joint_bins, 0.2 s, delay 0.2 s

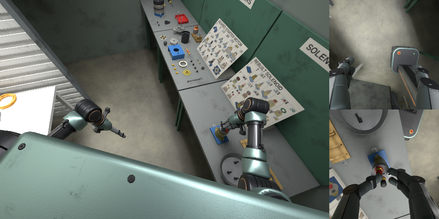R joints 14 6 86 11 -100 -103, 486 -252 951, -1 9 -100, -24 97 9, 12, tips 0 -12 143, 12 17 147, -12 17 146. L joints -27 44 123 38 -88 112, 291 360 980, 0 0 -100, 0 -100 0, 126, tips 0 75 145, 12 -74 147, -12 -74 147. Torso joints 915. Base. Camera 113 19 1661, 49 12 -86, 25 -97 0

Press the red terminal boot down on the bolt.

128 128 127 128 129 128 63 128 125 128 128 128 128 128 128 128 128 128 128 128 128 128 255 128 128 128 128 128 128 128 128 128 128 128 128 128
